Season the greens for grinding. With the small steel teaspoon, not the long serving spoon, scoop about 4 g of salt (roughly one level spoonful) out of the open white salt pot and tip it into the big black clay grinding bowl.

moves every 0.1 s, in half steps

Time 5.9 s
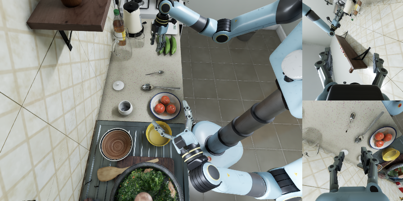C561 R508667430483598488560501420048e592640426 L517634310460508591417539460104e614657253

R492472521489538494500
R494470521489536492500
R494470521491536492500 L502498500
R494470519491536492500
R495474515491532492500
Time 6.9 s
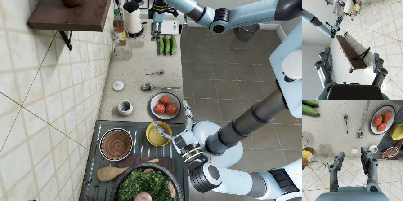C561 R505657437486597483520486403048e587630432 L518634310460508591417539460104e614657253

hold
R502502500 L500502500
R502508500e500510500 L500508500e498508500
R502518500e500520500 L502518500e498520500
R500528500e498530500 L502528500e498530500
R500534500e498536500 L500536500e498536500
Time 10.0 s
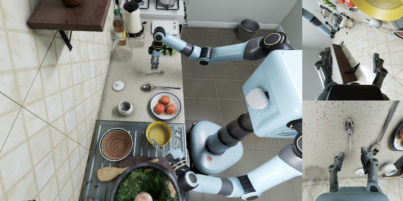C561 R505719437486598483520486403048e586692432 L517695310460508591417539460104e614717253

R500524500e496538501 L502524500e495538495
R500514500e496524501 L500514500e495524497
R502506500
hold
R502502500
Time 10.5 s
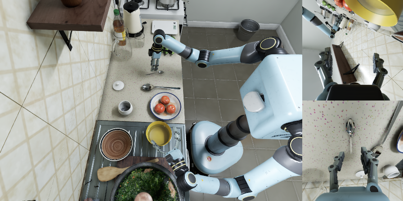C561 R505722437486597483520486403048e586698433 L517698310460508591417539460104e614723252

hold
hold
R498516498500504500472
R495534497500508500500
R496548497
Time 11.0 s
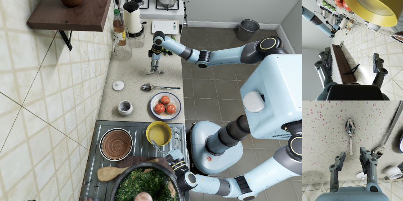C561 R505726437485597483518486403037e586699432 L517699310460508591417539460104e614723252

R498548500
R502544500
R502536500502500500500
R502524500
R500516500
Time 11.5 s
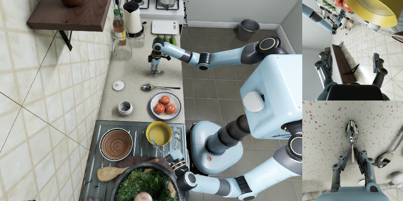C561 R504736437485598484517486402020e588702431 L517699310460508591417539460104e614723252

R502512500
R502512500
hold
hold
hold
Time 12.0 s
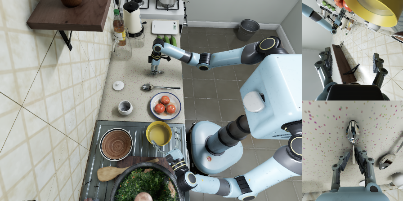C561 R504738437485598485517487402020e589702431 L517699310460508591417539460104e614723252

hold
R503506496
R503502496
hold
hold
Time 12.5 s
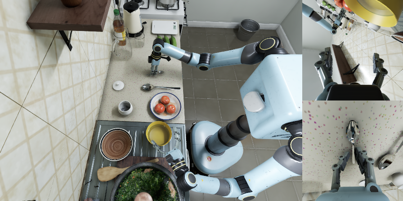C561 R504737437485598485517487402020e589702431 L517699310460508591417539460104e614723252

hold
R502504500498500500480
hold
hold
hold
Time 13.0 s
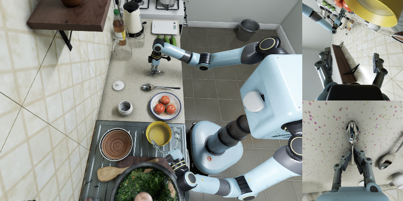C561 R505738437485598484517487402007e589702431 L517699310460508591417539460104e614723252

hold
R500502498
hold
hold
R500478498 L494482499508498502460
R500454500 L484462499516494501460
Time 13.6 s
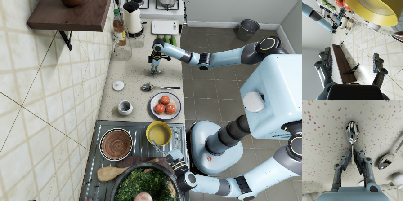C561 R505736437485598484517486402006e589702431 L517697310459506591417539461103e614723252

R498432502 L476442497526490501460
R495428503502502502500 L473432494533488501460
R480422506506504509500 L469428490537488499460
R463424513509506516500 L470428486537488499467
R447434518514508523500 L471430482537488499500
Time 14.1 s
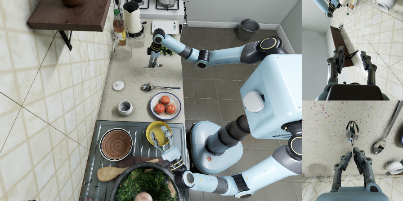C561 R500717438478597488515491402006e584696432 L509680308451481585421550465040e610722254

R440446524519512528500 L472432478537488498500
R439454528520514531500 L473434474538488496500
R441456531520514533500 L474438470538488496500
R443454531522514533500 L474444468538490496500
R444452531522514533500 L472446466538490494500
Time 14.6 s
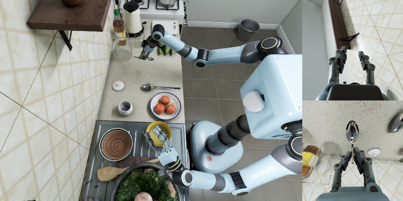C561 R485705446454588508504511401006e581692429 L502664301442457569426563477036e607721257

R448450532522514533500 L473450464538490494500
R453448531522514533500 L475454462538490494500
R457444530522512533500 L476460460537492491500
R460440526524510534500 L476462458537492491500
R462438525524510534500 L476468458537494489500
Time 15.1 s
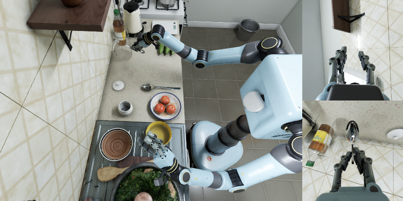C561 R472690454433568529487528405006e579692426 L494652290434442547432573494036e603720260

R465434521524508534500 L474472458537494489500
R470430518524506532500 L474478460537494489500
R472428515524506532500 L476482460537494487500
R475428511526506534500 L476486460537496487500
R478426506526504534500 L476490460537496487500
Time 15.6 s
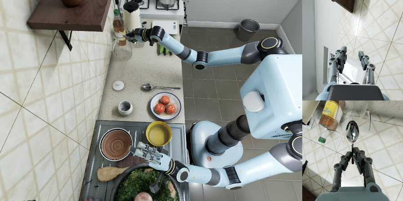C561 R464672459420539546471542414006e578691423 L487647280425438523440578517036e600719263

R482424498526502532500 L475496464536496485500
R485422495526500530500 L474498466536498485500
R490422490526498530500 L476502468536498485500
R493424484528496530500 L476508470534498483500
R495426476528496530500 L477512475534500483500
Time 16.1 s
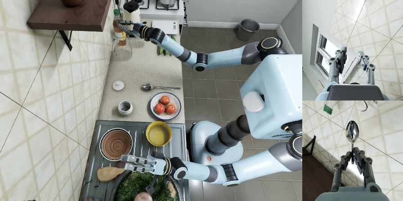C561 R460652457414504551458551425006e577692420 L480647271417445503451577541036e597718266

R496426469529494528500 L476514479534500483500
R498426461529494526500 L475518481534502483500
R501430457529492526500 L477520485534502483500
R504434452529490526500 L478524489535502481500
R505438446532488525500 L477528495533504480500
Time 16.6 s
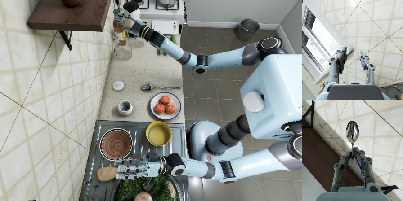C561 R460634447414471542449558436006e577692416 L474653266409461489463566565036e593716270

R506442440532486523500 L478530499531506480500
R508446434532486521500 L481530502531506478500
R511454429533484519500 L482532507531506478500
R512460425533484517500 L483532513531506478500
R510466420534482515500 L486534518529508477500
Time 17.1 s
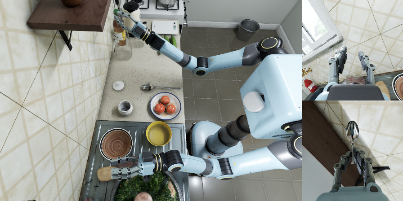C561 R462620429418447519445566448006e577693413 L468661267403483486479550584036e590714273

R511470418534482515500 L487534522529510477500
R514478415534482513500 L490534527530510476500
R514488413533480509500 L491534533528510475500
R514498413533480507500 L494532538526512475500
R512506413536480505500 L498532540526514475500
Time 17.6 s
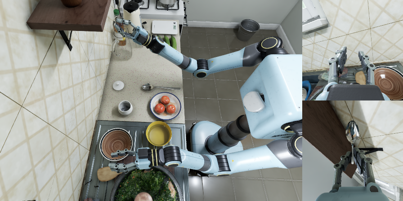C561 R465616407423438489446574460006e577694409 L465671275401507493496530595036e587712277

R512512411536478503500 L501532543526514475500
R514518411535478501500 L502532547526514475500
R516526415535478499500 L507528553524516474500
R515534417535478499500 L511526553524518474500
R515542419535478497500 L517522557522518474500
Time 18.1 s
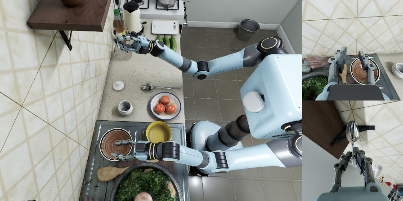C561 R468621384429445456451584476006e577694406 L466679288405530510513506599036e584709280

R516548424534480493500 L520522559520518473500
R517552428535480491500 L524518562520520473500
R518556432535480491500 L528516563520520473500
R517562436535480489500 L532512564518522473500
R518566442533482487500 L536510563516524473500
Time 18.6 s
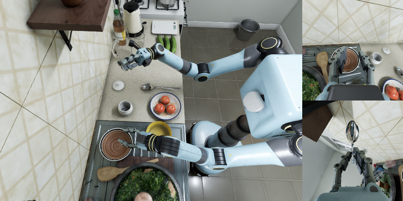C561 R472636365435468431460592495006e578695403 L473684304418548533528483595036e581706283

R519568449534482485500 L542508562514524472500
R522572453534484485500 L547506561514524472500
R523574460534484483500 L551502562514526472500
R523576466533484480500 L553498560512528472500
R524576472531486480500 L558494555510528473500
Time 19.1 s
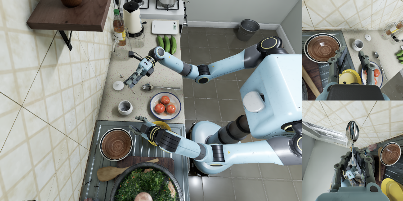C561 R477655354444500417474595518006e578696400 L485686320442560555541463583036e578703287

R527576477531488480500 L561492551507528475500
R528576483533488478500 L564492546507528475500
R529574488532488476500 L563490542505530477500
R532574494532490476500 L553490531504526482500
R533572499532492476500 L539492520503518486500
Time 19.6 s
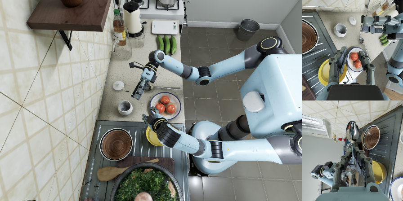C561 R484676350456534417490590543006e579696397 L501684332470566569551450570036e576699290

R534568503530492476500 L522494511502510492500
R535562507528494475500
R529550510523496480500
R521534506517496485500
R512516502510498492500
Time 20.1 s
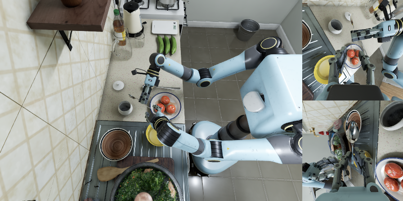C561 R492691351468559426503579561006e579697395 L504683334475566571552447567036e576699290

hold
hold
R502498502
L500502500500500500482
L498516510
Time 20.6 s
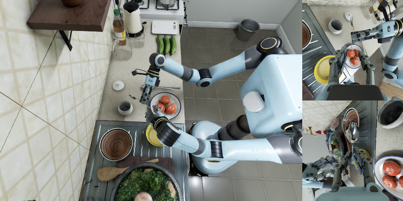C561 R492691352469561427504578563006e579697394 L503683334475566571552447567030e576699290

L494530521
L492536529
L492534529
L495530525
L496522522
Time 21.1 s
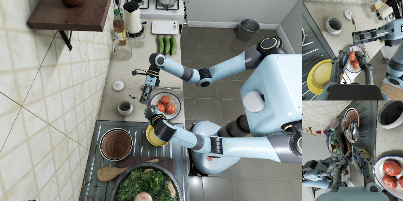C561 R492691352469561427504578563006e579697394 L501692341476566571552447567018e578701295

L494516519
L496514518
L498508510
hold
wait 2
L502500500500500498500
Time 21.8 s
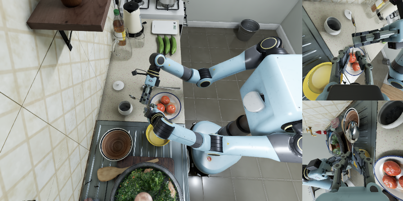C561 R492691352469561427504578563006e579697394 L500695343475566571552447567018e579702298

L500502502
L499504506
L498504508
L499502504
hold
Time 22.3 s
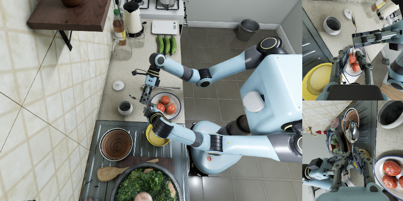C561 R492691352469561427504578563006e579697395 L500696344476566571552447567018e579702299

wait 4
L502498500
hold
hold
hold
L502500500500500500482
hold
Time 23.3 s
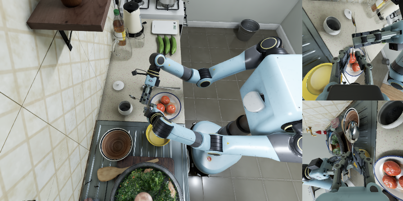C561 R492691352469561427504578563006e579697394 L500696344476566571551447567010e579702299

hold
hold
hold
hold
hold
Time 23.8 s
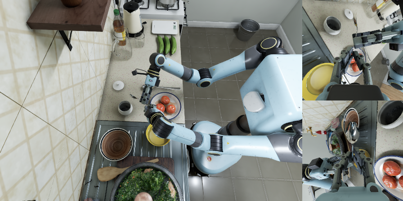C561 R492691352469560427504578562006e579697395 L500696344476566571551447567002e579702299

hold
R500500498500500500527
hold
hold
hold
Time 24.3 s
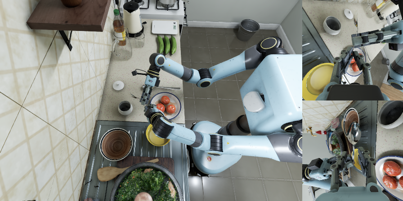C561 R492691351469560427504578562034e579697394 L500696344476566571552447567002e579702299

hold
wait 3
R508484518500500500540
R517470536500500500540
R525460548500498500540
R531462547501498504540 L502498500
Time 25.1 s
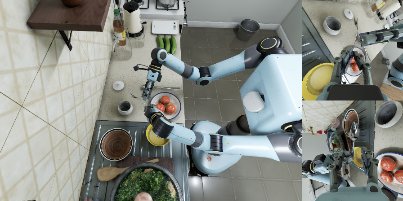C561 R495686358469561427504578563056e579697399 L500696344476566571552447567002e579702299

R550480535507496514528
R568504518514492523500
R569518504514490530500 L505494503507496497500
R558522496513488533500 L507488506515490495500
R540524496513490533500 L511484506522486490500
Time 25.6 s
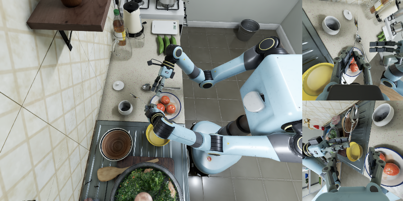C561 R510687362460560431484570570084e589709399 L501695345475563573548442566002e580703298

R523522499515490534500 L515482507528484485500
R500520498515490534500 L517478508530484484500
R482522498515490534500 L519476508532486484500
R459526500516492532500 L521476506532488482500
R443528500518492532500 L521476506533488480500
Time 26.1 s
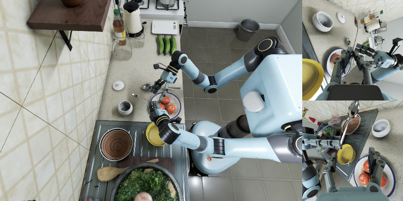C561 R508693362448555435459550576084e596715395 L505689347472546584530421553002e585709296

R426534501518492530500 L522474504531490480500
R416538503521492529500 L524472503531492480500
R407544505523494529500 L526470501531492480500
R405548507525494528500 L529472500531494478500
R408552510525496526500 L531470498531496478500
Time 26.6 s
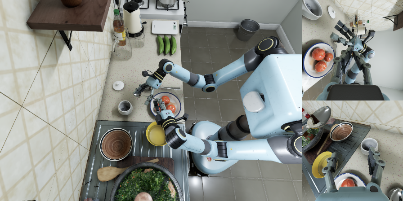C561 R485703363439553441443522579084e591711395 L511682348471527592509405530002e591715293

R414552513526496524500 L531470498531498478500
R430546514523498517500 L531470496532498476500
R450534512518500512500 L531470496529500477500
R476518507 L527476495522500482500
R493504503504502503500 L521482496517502487500
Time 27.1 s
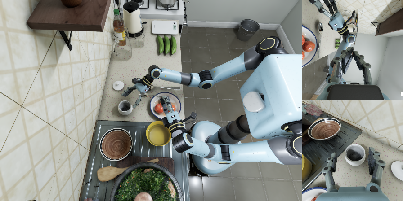C561 R469714365434554448438501579084e584704396 L519675347472508596488401505002e596719290

L513490499
hold
L500498500500500500500
hold
R502500500500500500520
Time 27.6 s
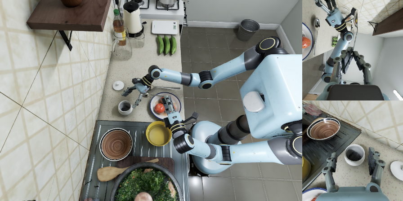C561 R469714365433554449439500579084e585704396 L520673347473505596485401501002e597720290

hold
hold
hold
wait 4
R500500500
R493516496500500502500
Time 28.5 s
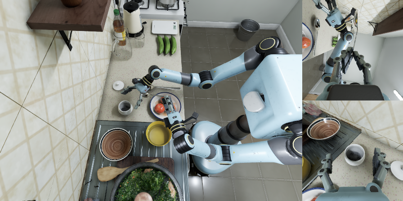C561 R469714365433554448439500579104e585704396 L520673347473505596485401501002e597720290

R485534493
R484544489498500500500
R484540487
R486536487
R486532487
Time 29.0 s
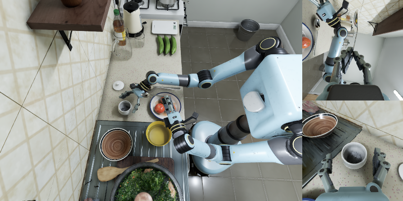C561 R465724363433553448439500579104e583701396 L520673347473505596485401501002e597720290

R486530489
R486528489
R488528489
R492522490
R497512495
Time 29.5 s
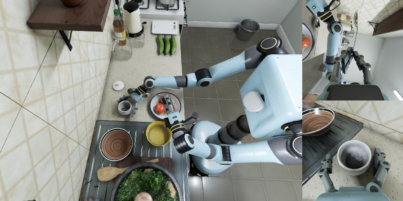C561 R461732360433553448439500579104e579696395 L520673347473505596485401501002e597720290

R498502498
R500500500
hold
R502498500500500500460
R502498500500500500460
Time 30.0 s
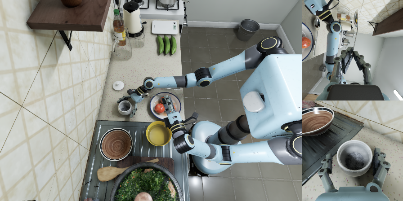C561 R461732360433553448439500579103e579696395 L520673347473505596485401501002e597720290

R502500500500500500460
R500500500500500500460
R500500500500500500460
R500500500500500500490
R500500500500500500490
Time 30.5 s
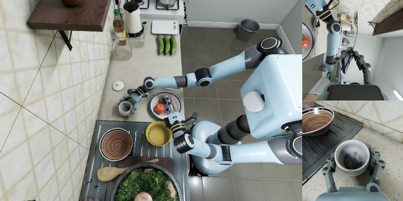C561 R461732360433553448439500579085e579696395 L520673347473505596485401501002e597720290

R500500500500500500490
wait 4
R500478500
R500454502
R498432508502500502500
R498430520503498505500
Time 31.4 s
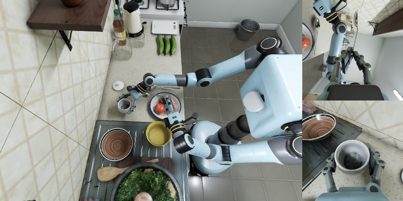C561 R460723361433553449439499579085e579696395 L520673346473505596485401501002e597720290

R493448554509498508500
R488470587516498513500
R488486608519496516500
R491490611521494519500
R494486609524492521500
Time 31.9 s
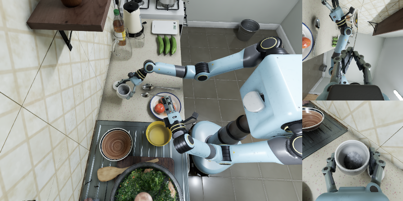C561 R458717385428551454437479575085e579697406 L520673347473505596485401501002e597720290

R495484603526490524500
R498478589525486526500
R501476572523486525500
R504472552523484525500
R503472533521482525500
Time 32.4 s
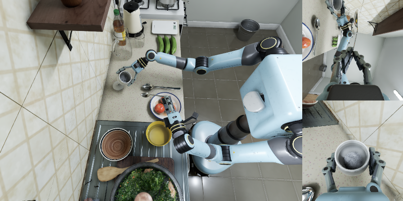C561 R458711405423544455437449558085e580697418 L520673347473505596485401501002e597720290

R503472515519480524500
R502472498517480526500
R504470480517480528500
R505468464515478528500
R507468448513478527500
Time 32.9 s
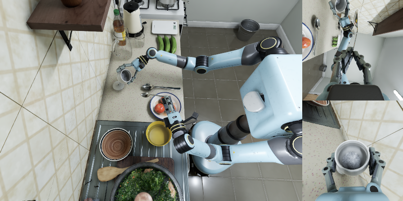C561 R458703401423533446443426537085e581697420 L520673347473505596485401501002e597720290

R507468436509476526500
R508466422506476528500
R510462414506476530500
R514462405504478529500
R517460399502478529500
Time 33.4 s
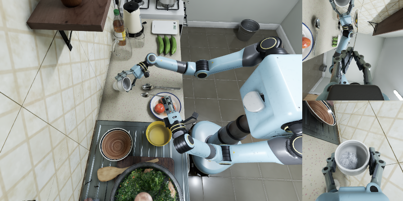C561 R461695379429517432459411521084e580698412 L520673347473505596485401501002e597720290

R520458396498478528500
R523456397496480528500
R525456399497482526500
R526458403495482523500
R524464421496486518500
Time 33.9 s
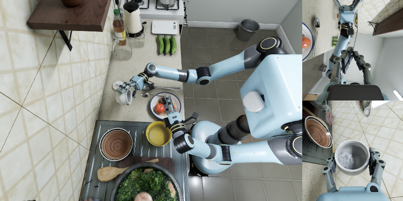C561 R467684352439500420477404518084e580699400 L520673347473505596485401501002e597720290

R520474445498490512500
R512486474
R504492493497498504500
hold
hold
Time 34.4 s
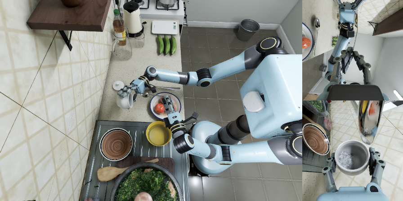C561 R468682347442496419481404519084e580698396 L520673347473505596485401501002e597720290

hold
hold
R502498500
hold
hold
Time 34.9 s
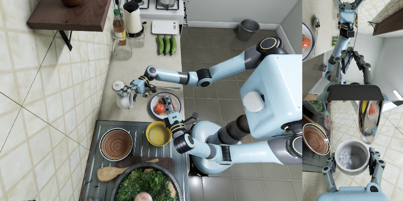C561 R468682347442496419481404518084e580698396 L520673347473505596485401501002e597720290

hold
L492498498500500492500
L480494498500500482500
L468490495499500473500
L462490494501498467500
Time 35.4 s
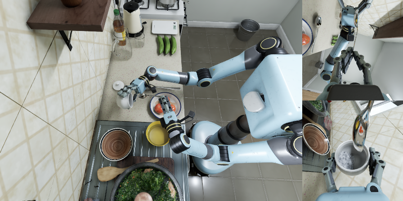C561 R468682347442496419481404518084e580698396 L515672346475509596471404502002e593717289

L458490493499498465500
L460490494499500465500
L462488494499500467500
L466486497498498469500
L467484499498498471500
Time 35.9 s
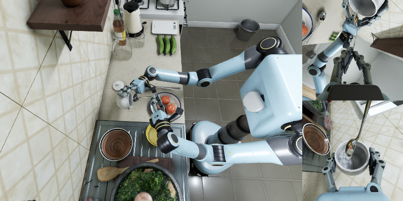C561 R468682347442496419481404519084e580699396 L505670345478517596443418502002e582707287

L471484500500498471500
L475486501499500475500
L480488500500500482500
hold
L498498500498498498500
